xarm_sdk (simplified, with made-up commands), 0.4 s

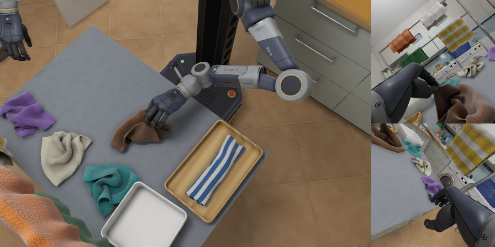R 578 -382 113, 10 10 -99, 74 66 14, 50, tips 15 15 125, 21 79 125, 4 79 126, -12 80 122, -27 82 109. L 520 148 119, 75 -14 -65, -64 11 -76, 0, tips 16 -41 125, 21 -52 126, 7 -51 127, -13 -47 122, -28 -49 109. Base. Camera 766 494 1099, -30 -23 -93, -61 79 0
right.set_servo_cartesian([578.1, -382.1, 112.6, 171.9, -0.2, 131.5])
right.set_gripper_position(440)
right.move_thumb(14.7, 14.6, 124.6)
right.move_index(20.9, 79.4, 125.3)
right.move_middle(4.0, 79.1, 125.6)
right.move_ring(-12.5, 80.2, 121.9)
right.move_little(-27.4, 81.6, 109.0)
left.set_servo_cartesian([520.1, 148.0, 118.6, -130.2, -0.1, -100.1])
left.set_gripper_position(0)
left.move_thumb(15.6, -40.7, 125.1)
left.move_index(20.7, -52.4, 126.1)
left.move_middle(7.5, -50.8, 126.5)
left.move_ring(-12.9, -46.7, 121.8)
left.move_little(-28.0, -49.2, 109.4)
base.move(0.0, 0.0, 0.0)

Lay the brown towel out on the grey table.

right.set_servo_cartesian([578.1, -382.0, 112.6, 171.9, -0.2, 131.5])
right.set_gripper_position(436)
right.move_thumb(14.8, 14.5, 124.6)
right.move_index(20.9, 79.6, 126.0)
right.move_middle(4.0, 79.2, 125.6)
right.move_ring(-12.4, 80.4, 121.9)
right.move_little(-27.3, 80.9, 108.9)
left.set_servo_cartesian([522.0, 143.1, 157.0, -131.9, -0.1, -100.2])
left.set_gripper_position(5)
left.move_thumb(20.1, -78.2, 104.6)
left.move_index(19.3, -31.1, 116.1)
left.move_middle(4.8, -37.7, 119.3)
left.move_ring(-12.9, -46.6, 121.8)
left.move_little(-27.9, -49.7, 109.3)
base.move(-0.1, 0.2, 0.0)
